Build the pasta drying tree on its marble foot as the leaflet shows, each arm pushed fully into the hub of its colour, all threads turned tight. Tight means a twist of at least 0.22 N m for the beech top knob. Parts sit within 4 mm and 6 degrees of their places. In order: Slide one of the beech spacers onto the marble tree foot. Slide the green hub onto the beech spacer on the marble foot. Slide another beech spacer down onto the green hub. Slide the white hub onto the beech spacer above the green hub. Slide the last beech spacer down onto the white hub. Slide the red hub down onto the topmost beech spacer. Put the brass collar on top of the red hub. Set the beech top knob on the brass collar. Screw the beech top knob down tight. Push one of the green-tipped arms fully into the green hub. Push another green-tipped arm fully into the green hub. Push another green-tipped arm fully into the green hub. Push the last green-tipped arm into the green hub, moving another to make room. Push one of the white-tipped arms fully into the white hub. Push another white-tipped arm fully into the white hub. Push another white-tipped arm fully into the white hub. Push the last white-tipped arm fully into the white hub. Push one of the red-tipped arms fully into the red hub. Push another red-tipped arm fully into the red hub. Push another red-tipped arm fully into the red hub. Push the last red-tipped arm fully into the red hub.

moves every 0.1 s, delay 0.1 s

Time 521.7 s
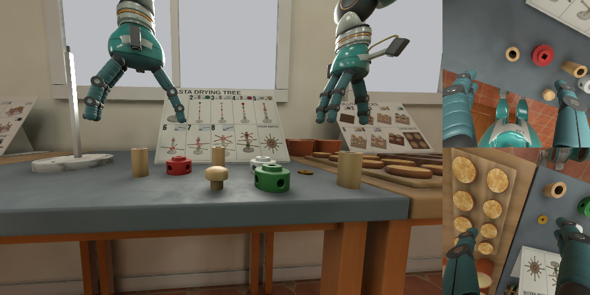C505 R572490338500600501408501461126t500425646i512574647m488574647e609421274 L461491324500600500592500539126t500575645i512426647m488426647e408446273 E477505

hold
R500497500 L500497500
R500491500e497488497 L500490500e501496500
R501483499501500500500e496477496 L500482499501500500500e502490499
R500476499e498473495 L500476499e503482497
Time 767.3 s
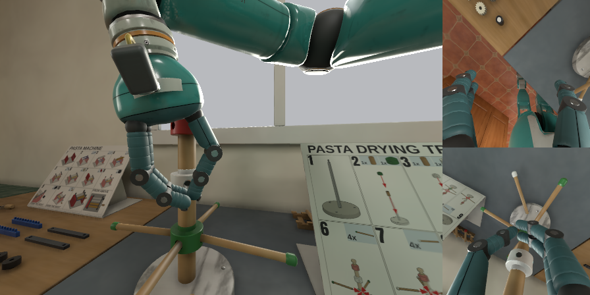C500 R489513298523596517406526479000t500493644i512508646m488509645e544455317 L421516273501600500586499551126t500575645i512426647m488426647e384465209 E469500

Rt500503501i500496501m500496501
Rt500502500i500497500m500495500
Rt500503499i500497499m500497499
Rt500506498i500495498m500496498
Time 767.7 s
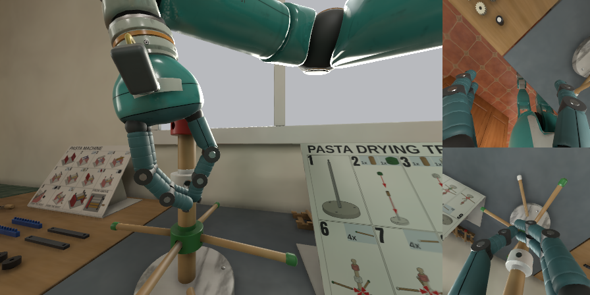C500 R489513298523596517406526479000t500494646i512505647m488506647e544455317 L421516273501600500586499551126t500575645i512426647m488426647e384465209 E469500

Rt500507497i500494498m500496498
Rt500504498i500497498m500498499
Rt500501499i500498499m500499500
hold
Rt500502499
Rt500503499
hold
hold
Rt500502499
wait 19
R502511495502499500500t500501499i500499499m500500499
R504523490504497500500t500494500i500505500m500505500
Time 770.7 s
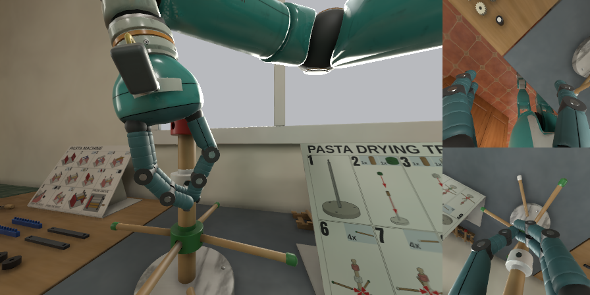C500 R489513298523596517406526479000t500495645i512504647m488505647e544455317 L421516273501600500586499551126t500575645i512426647m488426647e384465209 E469500

R506535487506495500500t500487500i500512500m500512500
R509543485507492501500t500485500i500515500m500514500
R513547486502489507500t500489500
R515544489495487513500
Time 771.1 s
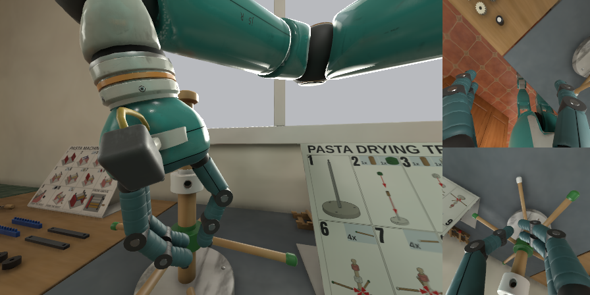C500 R492528293521594527407528474012t500485645i512514646m488514646e541461318 L421516273501600500586499551126t500575645i512426647m488426647e384465209 E469500

R513535494493489514500
R508523498494492511500e533515506
R503513499496495507500
R501506500498497503500
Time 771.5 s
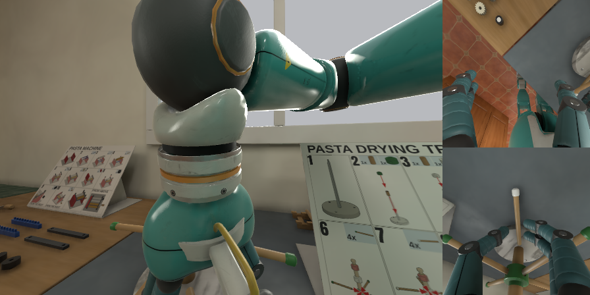C500 R496543289499598521410509458024t500479645i512520646m488520646e554472322 L421516273501600500586500551126t500575645i512426647m488426647e384465209 E469500

R500502500499499501500
hold
hold
hold
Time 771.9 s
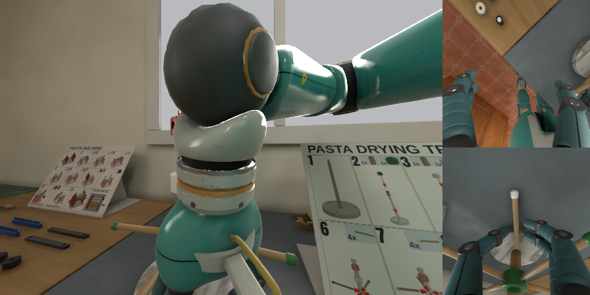C500 R497545289496598519410505456024t500479645i512520646m488520646e557473322 L421516273501600500586499551126t500575645i512426647m488426647e384465209 E469500

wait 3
R500513503t500504500i500496500m500496500
R500525506
R499524505i500496500
R499517503t500501500i500499500m500499500
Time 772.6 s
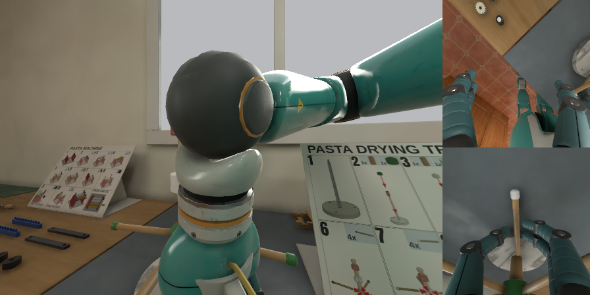C500 R497552291496598519410505456017t500482645i512517646m488517646e557477322 L421516274501600500586499551126t500575645i512426647m488426647e384465209 E469500

R500512502t500504499i500497499m500497499
R500509502t500500501i500499500m500500501
Rt500503499i500497499m500498499
Rt500500501i500499501m500499501
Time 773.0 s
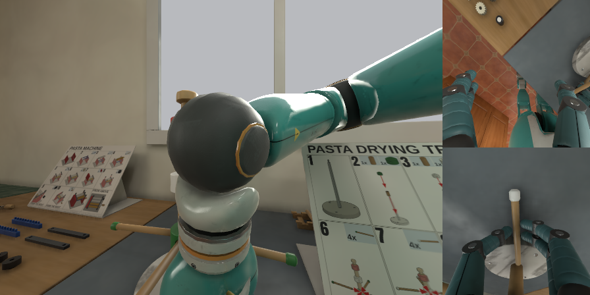C500 R496557292496598520410505456014t500484645i512515646m488516646e557481323 L421516274501600500586499551126t500575645i512426647m488426647e384465209 E469500

Rt500502500i500499500m500498500
Rt500499501i500500501m500500501
Rt500503500i500497500m500497500
R500500500t500505500i500496500m500495500
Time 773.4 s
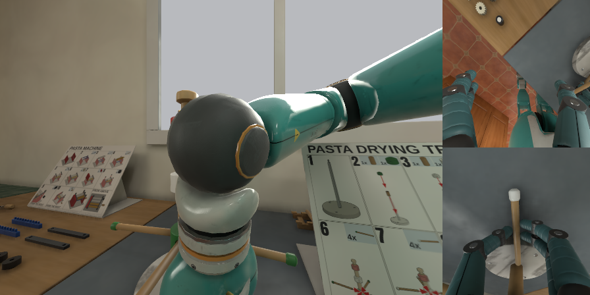C500 R496557292496598520410505456012t500485645i512514647m488514647e557481323 L421516273501600500586499551126t500575645i512426647m488426647e384465209 E469500

Ri500495500m500495500
Rt500501499i500499499m500499499
Rt500504497i500497498m500497498
Rt500508496i500494497m500495497
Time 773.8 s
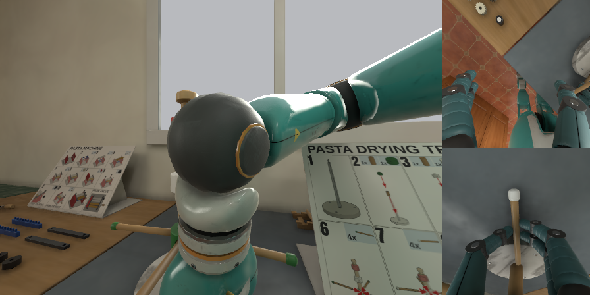C500 R496557292496598520410505456009t500486646i512512647m488513647e557481323 L421516273501600500586499551126t500575645i512426647m488426647e384465209 E469500

hold
Ri500495498
hold
hold
R500495499
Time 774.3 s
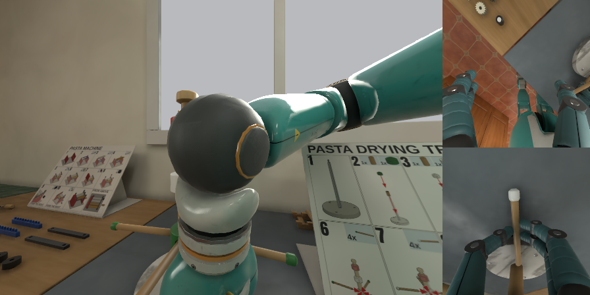C500 R496557292496598520410505456007t500487645i512512646m488512646e557481323 L421516273501600500586499551126t500575645i512426647m488426647e384465209 E469500

R501489498
R501481496499503498500
R503474493497506496500
R506463489494509491500
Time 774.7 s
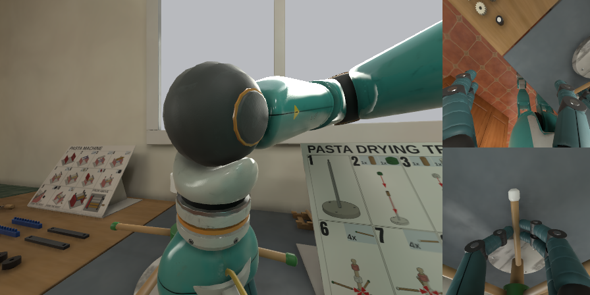C500 R497550291498598518409506458007t500488645i512512646m488512646e557478322 L421516273501600500586500551126t500575645i512426647m488426647e384465209 E469500

R511455484491511485500
R514451481490511483500
R515450480491510484500e490470494
R516450482494509486500e494469493
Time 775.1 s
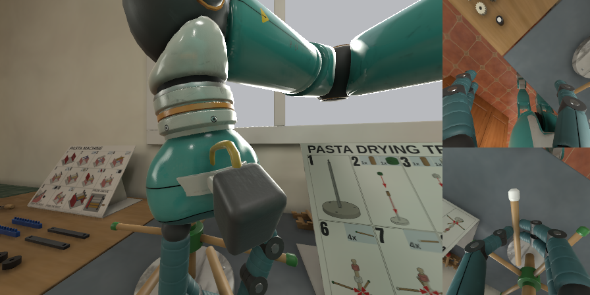C500 R501533284517598506406518470007t500488645i512512646m488512646e553467321 L421516273501600500586500551126t500575645i512426647m488426647e384465209 E469500

R517450484497509489500e500470492
R518449488500508495500e511468491
R517450492504507501500e519467491
R514459494506506504500e519472491
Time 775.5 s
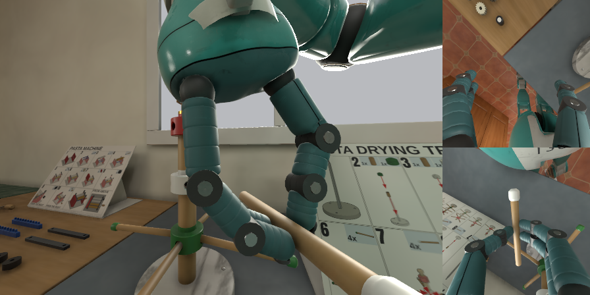C500 R510508276530595499406530482007t500488645i512512646m488512646e554453318 L421517274501600500586499551126t500575645i512426647m488426647e384465209 E469500

R510471497505505504500e515480492
R505484499e509489495
hold
hold
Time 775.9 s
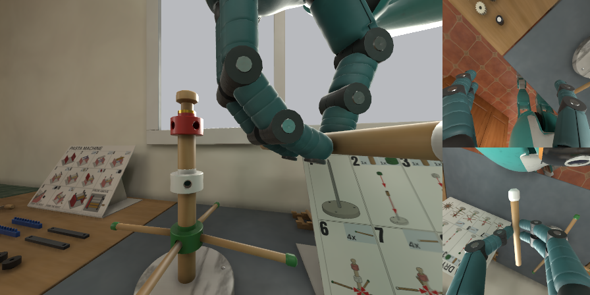C500 R514497275526597503404526489007t500488645i512512646m488512646e561443314 L421516273501600500586500551126t500575645i512426647m488426647e384465209 E469500

hold
B500500501
B502501511
B504503528
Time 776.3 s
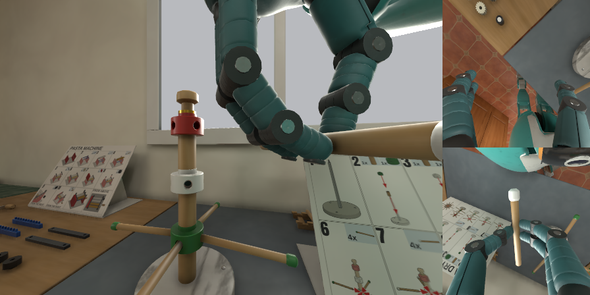C500 R514497275526597503404526489007t500488645i512512646m488512646e561443314 L421516273501600500586500551126t500575645i512426647m488426647e384465210 E469500

B506505543
B507506549
B506505543
B504503528
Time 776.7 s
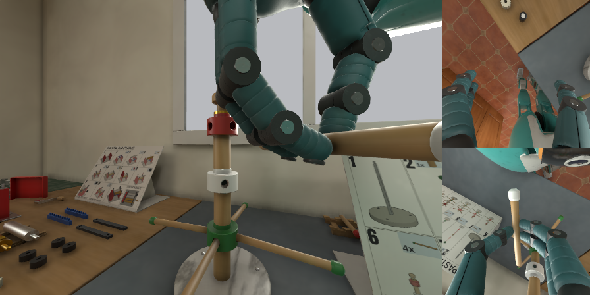C500 R514497275526597503404526489007t500488645i512512646m488512646e563443313 L421517273501600500586499551126t500575645i512426647m488426647e385465211 E469500

hold
hold
hold
hold
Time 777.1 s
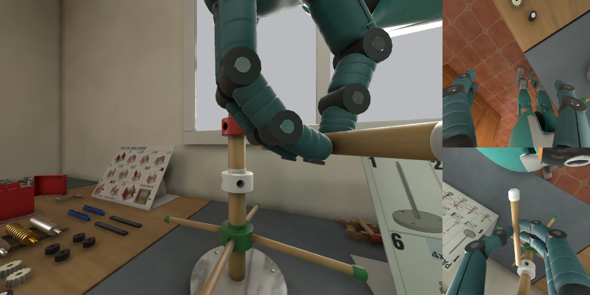C500 R514497275526597503404526489007t500488645i512512646m488512646e560443314 L421516273501600500586499551126t500575645i512426647m488426647e384465209 E469500

hold
hold
hold
R498506508499501500500
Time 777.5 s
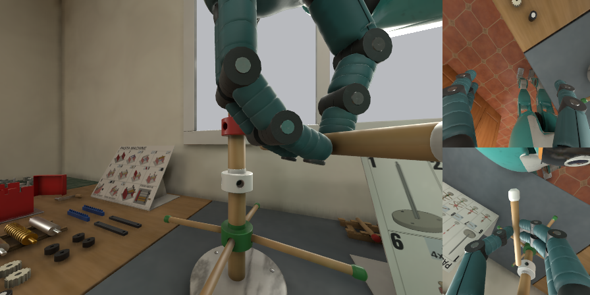C500 R514497275526597503404526489007t500488645i512512646m488512646e561443314 L421516273501600500586499551126t500575645i512426647m488426647e384465209 E469500

R495514517497501500500
R493526524497501500500
R492533527499501500500
R493528521502501500500e500515505
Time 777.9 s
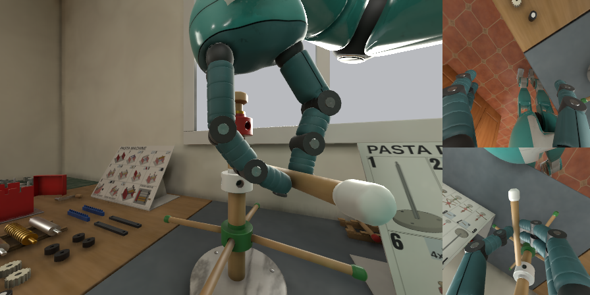C500 R512504282526597499404526490007t500488645i512512646m488512646e562450317 L421516274501600500586499551126t500575645i512426647m488426647e384465209 E469500

R495519514504500501500
R497510507504500501500
R499506503
R500502502501500500500
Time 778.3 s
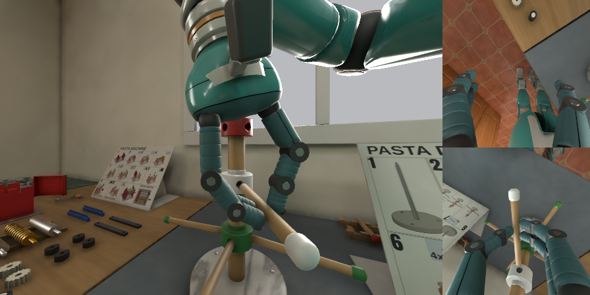C500 R509514289526597503404526492007t500488645i512512646m488512646e562455319 L421517274501600500586499551126t500575645i512426647m488426647e384465209 E469500

hold
hold
hold
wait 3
R499500506
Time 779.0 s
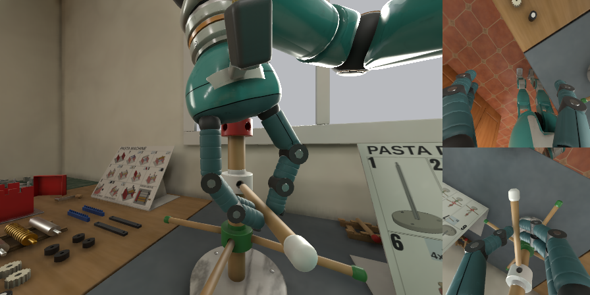C500 R509514289526597503404526492007t500488645i512512646m488512646e562455319 L421517274501600500586499551126t500575645i512426647m488426647e384465209 E469500

R499501511
R499501511
R499500508
R499500505
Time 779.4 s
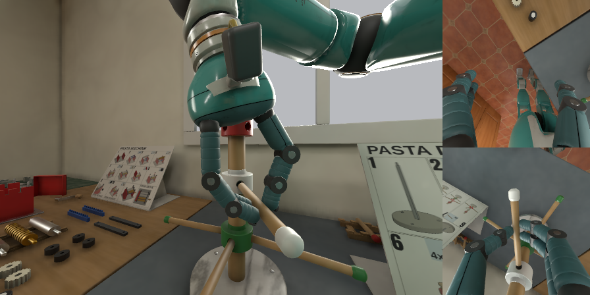C500 R509514293526597503404526492007t500488645i512512646m488512646e563456319 L421517274501600500586499551126t500575645i512426647m488426647e384465209 E469500

R499500504
hold
hold
hold
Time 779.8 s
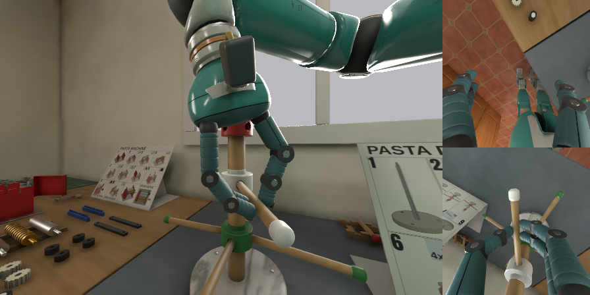C500 R509514295526597503404526492007t500488645i512512646m488512646e563456319 L421517273501600500586499551126t500575645i512426647m488426647e384465209 E469500

R500500505501500500500
R500501510502499501500
R500501509502499501500
R500501507
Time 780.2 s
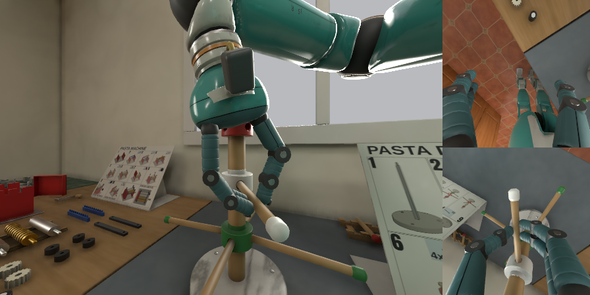C500 R509514297525597505404526492007t500488645i512512646m488512646e564456319 L421517273501600500586499551126t500575645i512426647m488426647e384465209 E469500

hold
R500500502501500500500
hold
hold
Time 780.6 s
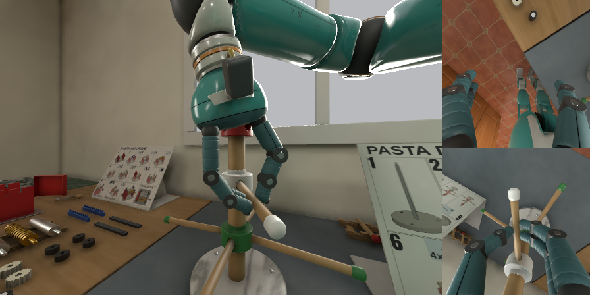C500 R509514298525597506404525491007t500488645i512512646m488512646e565457319 L421517274501600500586499551126t500575645i512426647m488426647e384465209 E469500

R500500501t500503499i500497499m500497499
Rt500499500i500499500m500499500
Rt500498500i500502500m500502500
Rt500498500i500503500m500503500
R500500500t500497500i500504500m500504500
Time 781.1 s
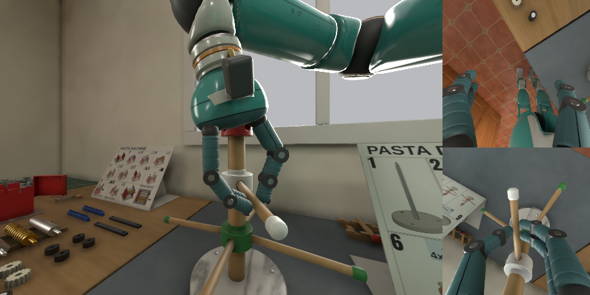C500 R509514298525597506404525492010t500486645i512513646m488513646e564457319 L421517274501600500586499551126t500575645i512426647m488426647e384465209 E469500

Rt500495500i500506500m500505500
Rt500495500
Rm500503500
R499497499t500498500
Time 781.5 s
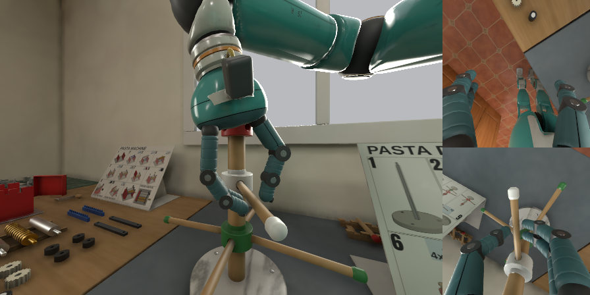C500 R509514298525597507404525492020t500481645i512518646m488518646e564457319 L421517273501600500586499551126t500575645i512426647m488426647e384465209 E469500

R498492498
R497486498m500501500
R495481497
R499471498501506504500e509482494
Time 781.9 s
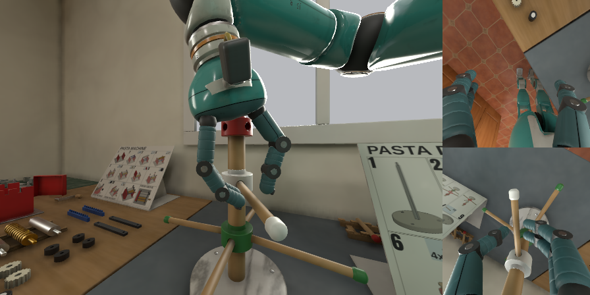C500 R508512298525597506404525492023t500479645i512519646m488519646e564455318 L421517273501600500586499551126t500575645i512426647m488426647e384465209 E469500

R510459501504516513500e535477489
R525455506506526517500e558478483
R538461511506533515500
R546467515504537513500
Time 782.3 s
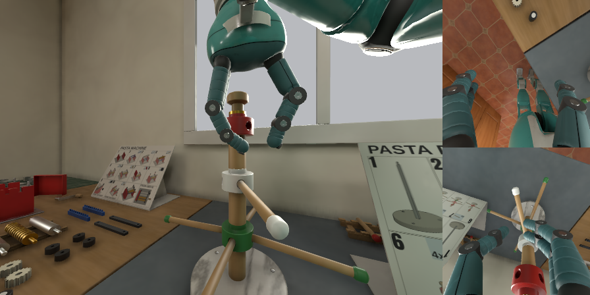C500 R512495298511599508402510515023t500479645i512520646m488520646e577446314 L421516273501600500586499551126t500575645i512426647m488426647e384465209 E469500

R550474517503539512500
R553479518502542511500
R554484518500543510500
R554489518499545510500
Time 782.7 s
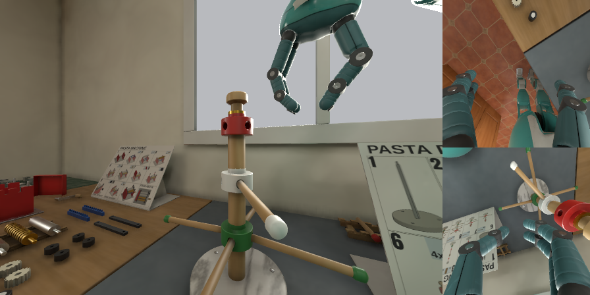C500 R534482305496599511427490568023t500479645i512520646m488520646e607446299 L421516273501600500586499551126t500575645i512426647m488426647e384465209 E469500

R552493518498546509500
R550496518497546509500
R549499518496546509500
R547503517495545508500e522512466
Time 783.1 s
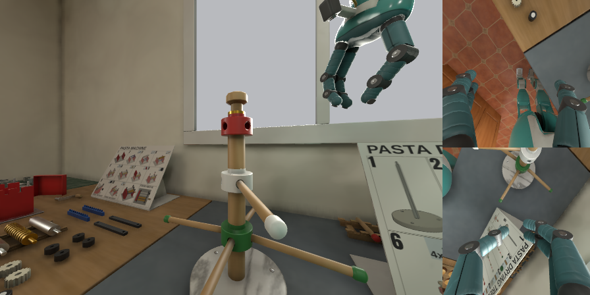C500 R557479313489599513491486599023t500479645i512520646m488520646e626452280 L421516273501600500586499551126t500575645i512426647m488426647e384465209 E469500

R545506516495545508500e517511470
R543508515494546508500e514509471
R542510514494546508500e510505474
R539512514493546507500e507503478
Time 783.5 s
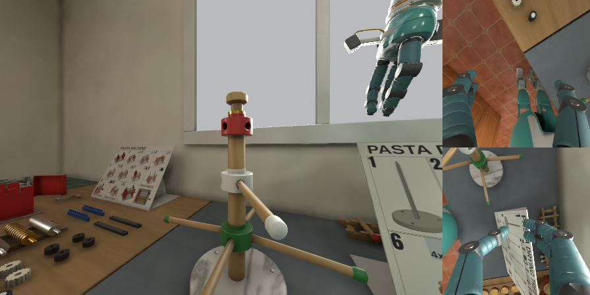C500 R577481320484598513559498581023t500479645i512520646m488520646e634457266 L421516273501600500586499551126t500575645i512426647m488426647e384465209 E469500

R538512514492546507500e505501481
R536515514492546507500e503500485
R535516512492545506500e503499486
R534518511492546506500e502497489
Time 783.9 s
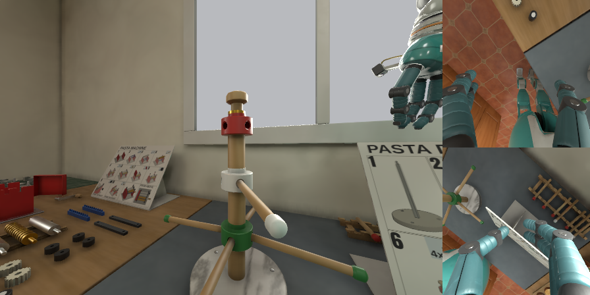C500 R595487326482597513596515523023t500479645i512520646m488520646e637457257 L421516273501600500586499551126t500575645i512426647m488426647e384465209 E469500

R532519512492546506500e501496492
R531521511491546506500e499496495
R529522510490546505500e499496498
R527522510491546505500e499496500
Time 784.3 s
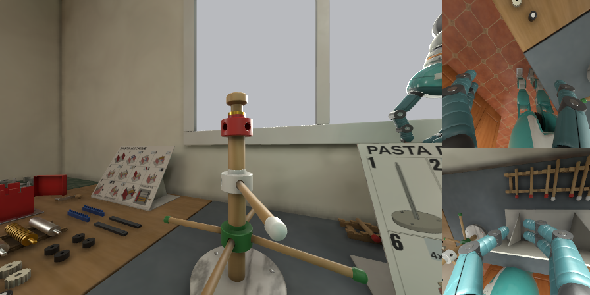C500 R609495331481597513585523453023t500479645i512520646m488520646e637456254 L421517274501600500586499551126t500575645i512426647m488426647e384465209 E469500

R527522510491546505500e499496501
R525525509491546505500e497496505
R523525509491546504500e497497506
R522525508491546504500e498497508
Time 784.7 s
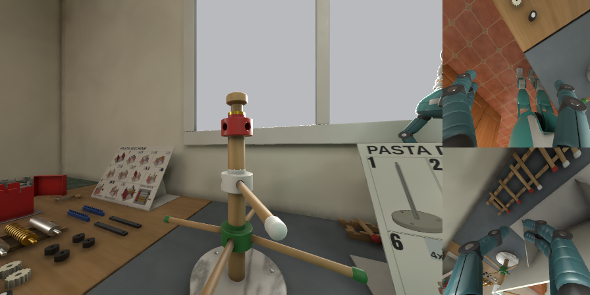C500 R620504335481598511540518410023t500479645i512520646m488520646e636454255 L421517274501600500586499551126t500575645i512426647m488426647e384465209 E469500

R522526507491547504500e498497509
R521527507491546503500e497498511
R518528507491546503500e496499513
R516527506491546503500e496500513
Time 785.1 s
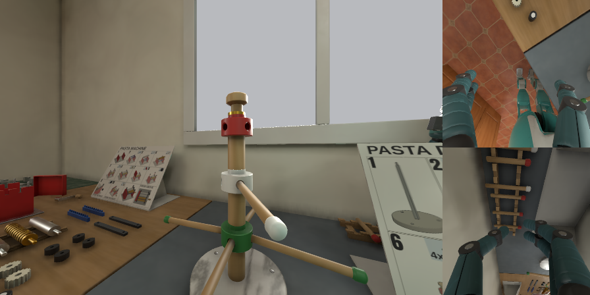C500 R631518339483598510461503408023t500479645i512520646m488520646e635453259 L421517274501600500586499551126t500575645i512426647m488426647e384465209 E469500

R516527505491547503500e496501514
R515527505491547502500e496502515
R513527504492547502500
R511527504492547502500
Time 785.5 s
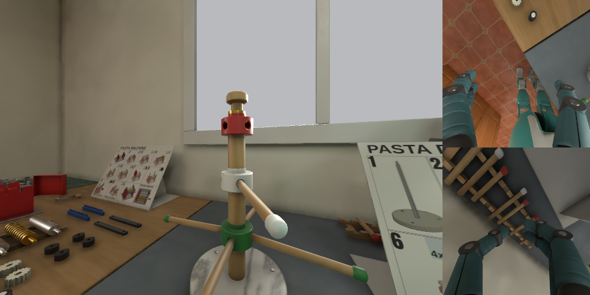C500 R638529341484598508411489456023t500479645i512520646m488520646e633454266 L421516273501600500586500551126t500575645i512426647m488426647e384465209 E469500

R509526503492547502500
R506521502493541502500
R503513501495530502500
R501507500497518501500
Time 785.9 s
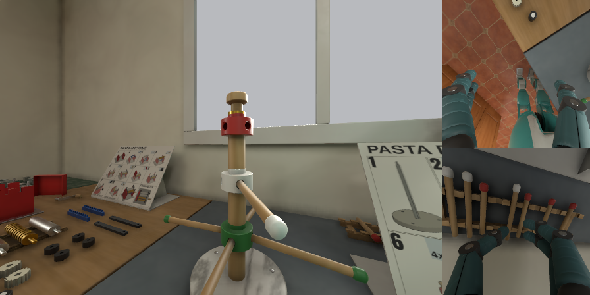C500 R642541343486599507404484524023t500479645i512520646m488520646e631455272 L421516273501600500586499551126t500575645i512426647m488426647e384465209 E469500

R500503500499509500500
R500501500500504500500
hold
hold
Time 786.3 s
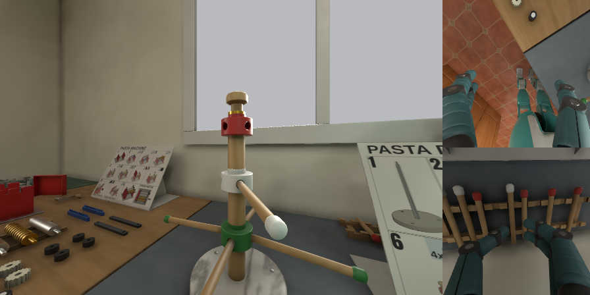C500 R642543343486599507410484541023t500479645i512520646m488520646e631455274 L421516273501600500586499551126t500575645i512426647m488426647e384465209 E469500

hold
R500500500
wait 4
R501511500t500504500i500496500m500496500
R502521499
R502523499t500504500i500496500m500496500
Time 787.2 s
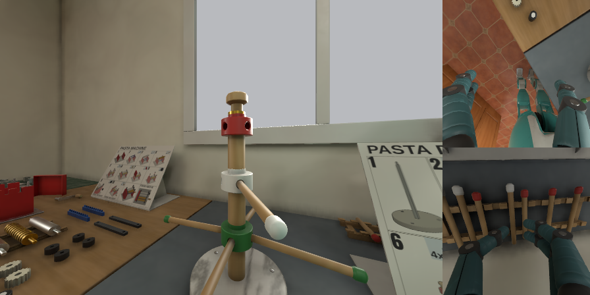C500 R642544343486599507410484541022t500480645i512519646m488519646e631456274 L421516273501600500586499551126t500575645i512426647m488426647e384465209 E469500

R501520500i500499500m500499500
R500516500t500505498i500496499m500496499
R499513500t500501500i500499500m500499500
R499509500t500503499i500497499m500497499
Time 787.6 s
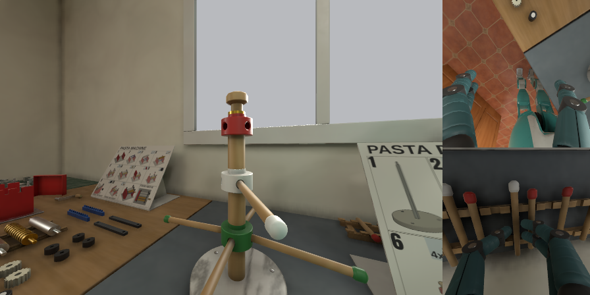C500 R643553343486599507410484541014t500485645i512515646m488516646e630458278 L421516273501600500586499551126t500575645i512426647m488426647e384465209 E469500

R499507500t500499500i500501500m500500501
Rt500503499i500498499m500498499
Rt500499500i500500501m500501500
Rt500503499i500498499m500498499
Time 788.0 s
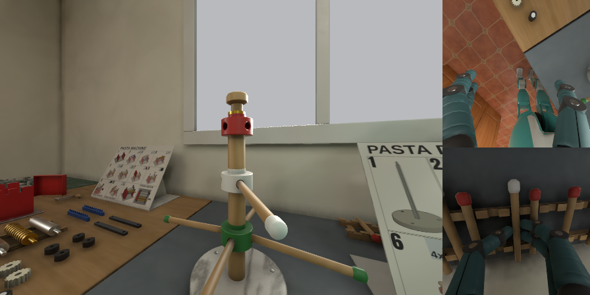C500 R642556343486599507410484541011t500486644i512514646m488514646e629459280 L421516273501600500586499551126t500575645i512426647m488426647e384465209 E469500

Rt500505499i500496499m500496499
hold
hold
Rt500505498i500496499m500496499
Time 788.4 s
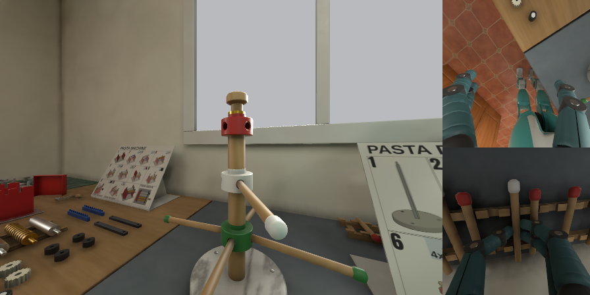C500 R642556343486599507410484541008t500487644i512513646m488513646e629459280 L421516273501600500586499551126t500575645i512426647m488426647e384465209 E469500

hold
hold
R500495500i500495499
R501489499500499500500
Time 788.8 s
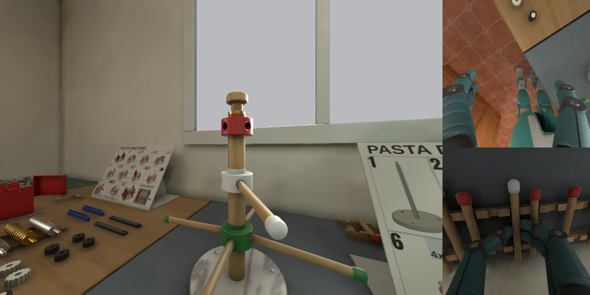C500 R642556343486599507410484541008t500488644i512513646m488513646e629459280 L421516273501600500586499551126t500575645i512426647m488426647e384465209 E469500

R499480495501493500500
R491472493502484500500e507491479
R475471494504470500500e507492478
R459475497506459501500e505494483
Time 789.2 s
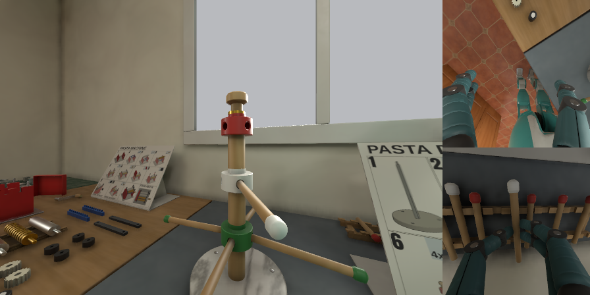C500 R641548341485599507406484530008t500488644i512512646m488513646e631456274 L421516274501600500586500551126t500575645i512426647m488426647e384465209 E469500

R450481502506457501500e503497492
R445485507506458502500e500500501
R443488509507459502500e498502507
R444490509507462502500
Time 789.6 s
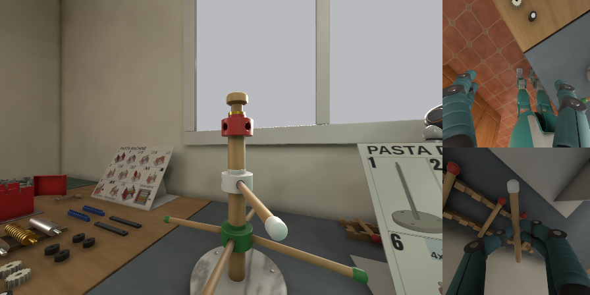C500 R620539342480598505407483467008t500488644i512512646m488513646e632455270 L421516274501600500586499551126t500575645i512426647m488426647e384465209 E469500

R444489509507463502500
R444489509508464503500
R444490509508465504500
R444489509508465503500
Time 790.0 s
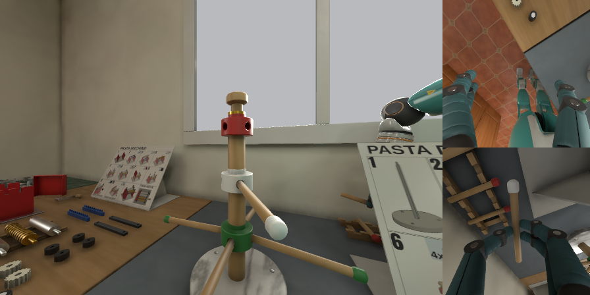C500 R595534346475597504442488420008t500488644i512512646m488513646e630456276 L421517273501600500586500551126t500575645i512426647m488426647e384465209 E469500

R444488509509465503500
R444488509509466504500
R444488509510466504500
R445487508510466504500
